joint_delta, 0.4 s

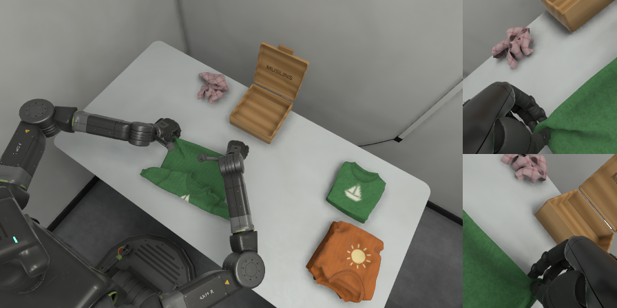R joints 73 30 -64 81 52 -63 22, 644 -124 53, 0 0 -100, 92 40 0, 0, tips 17 46 122, 26 55 126, 4 54 124, -12 50 122, -27 52 110. L joints 93 34 -98 98 47 -69 79, 584 122 52, -1 0 -100, -100 -7 1, 0, tips 17 -43 122, 22 -59 125, 4 -58 124, -13 -55 122, -28 -57 109. Torso joints 187. Base. Camera 286 -368 1072, 33 23 -91, 56 -83 -1

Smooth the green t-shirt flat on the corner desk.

R534511514531527451502500t502524487i494483493m501494497r500499500l500499500 L549507512525550467488500t502477488i498514495m500506498r500500500l500500500 B500500500
